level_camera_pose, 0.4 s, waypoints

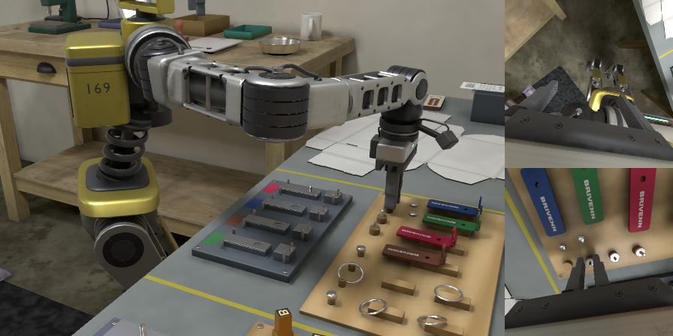R 251 432 881, 0 100 0, -46 0 -89, 16. L -139 155 1388, 0 100 0, 26 0 -96, 110. Base. Camera 457, 0 39 92, 100 0 0
R563608470500600500454500411016 L465539597500600500526500404110 B500500500

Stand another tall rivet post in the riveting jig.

R563608470500600500454500411000
